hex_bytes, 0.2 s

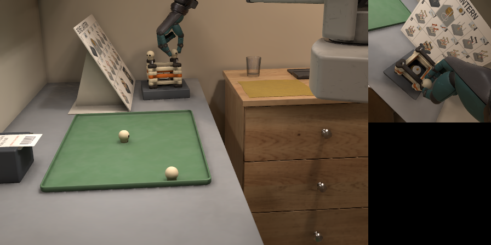R -44 289 1681, 22 97 6, -94 23 -25, 20, tips 14 28 122, 24 64 123, 7 63 124, -8 28 68, -17 30 59. Base. Camera 431, -1 31 95, 100 2 0

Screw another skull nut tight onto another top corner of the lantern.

7FF7F780981195BD8CF228008008008008008008008008008018017ED7FD80C7EF800800800
